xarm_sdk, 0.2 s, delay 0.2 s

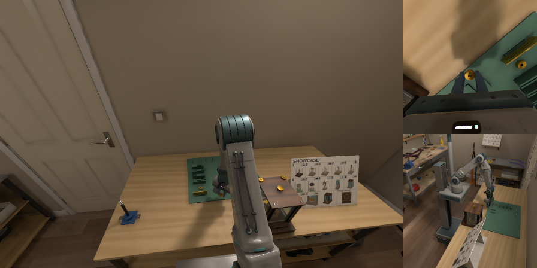R 475 -20 59, 1 0 -100, 57 82 0, 24. Base. Camera 12 143 811, 83 -7 -55, -9 -100 0
arm.set_servo_cartesian([475.2, -20.2, 59.5, 179.7, 0.4, 144.9])
arm.set_gripper_position(184)
base.move(0.0, 0.0, 0.0)

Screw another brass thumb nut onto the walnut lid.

arm.set_servo_cartesian([438.9, -59.2, 104.2, 179.7, 0.2, 178.4])
arm.set_gripper_position(96)
